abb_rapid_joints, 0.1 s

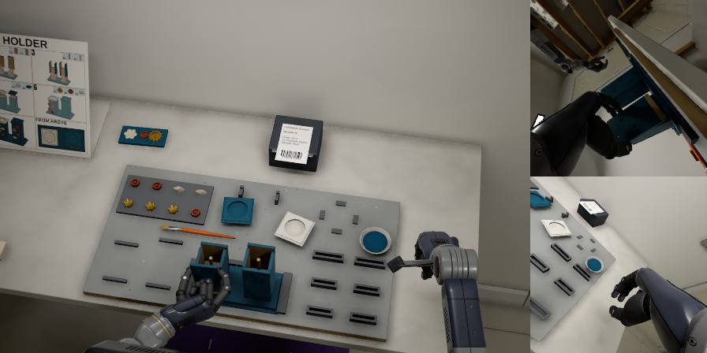R joints 73 96 -87 82 96 -57 0, 552 -398 151, 0 0 -100, 98 18 0, 13, tips 15 33 125, 24 60 125, 6 61 125, -10 40 66, -21 39 59. L joints 33 -18 -37 121 60 -39 -152, 473 51 120, 100 1 -2, -1 100 -7, 54, tips 14 -10 125, 24 -79 125, 7 -79 125, -10 -40 59, -20 -38 55. Torso joints 487. Base. Camera -309 -246 1621, 57 12 -81, 18 -98 -2
T_ROB_R: MoveAbsJ [72.9,96.3,-86.6,82.3,95.8,-57.0,-0.5], vmax, fine, tool0;
T_ROB_R: g_MoveTo 13.0;
T_ROB_R: Set_thumb [15.0,32.7,124.6];
T_ROB_R: Set_index [23.9,60.4,125.2];
T_ROB_R: Set_middle [6.2,61.0,125.1];
T_ROB_R: Set_ring [-9.9,40.0,65.8];
T_ROB_R: Set_little [-21.3,38.9,59.2];
T_ROB_L: MoveAbsJ [32.5,-18.2,-37.3,121.3,60.5,-38.6,-151.8], vmax, fine, tool0;
T_ROB_L: g_MoveTo 53.6;
T_ROB_L: Set_thumb [14.0,-10.3,124.5];
T_ROB_L: Set_index [23.9,-78.8,125.3];
T_ROB_L: Set_middle [6.8,-79.0,125.1];
T_ROB_L: Set_ring [-9.7,-40.0,59.2];
T_ROB_L: Set_little [-20.4,-37.7,55.2];
Set_torso [487.4];
Set_base [0.0,0.0,0.0];

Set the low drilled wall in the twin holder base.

T_ROB_R: Set_thumb [14.9,32.7,124.6];
T_ROB_R: Set_index [24.4,60.1,125.2];
T_ROB_R: Set_middle [6.2,60.9,125.1];
T_ROB_R: Set_ring [-10.0,40.0,65.9];
T_ROB_R: Set_little [-20.7,38.8,58.4];
T_ROB_L: MoveAbsJ [32.1,-18.1,-37.1,120.7,61.6,-38.0,-153.9], vmax, fine, tool0;
T_ROB_L: g_MoveTo 38.8;
T_ROB_L: Set_thumb [16.2,-34.3,121.4];
T_ROB_L: Set_index [22.8,-66.6,123.5];
T_ROB_L: Set_middle [6.2,-67.7,122.5];
T_ROB_L: Set_ring [-9.8,-40.2,58.6];
T_ROB_L: Set_little [-19.7,-37.7,55.5];
Set_base [-0.1,0.0,0.0];
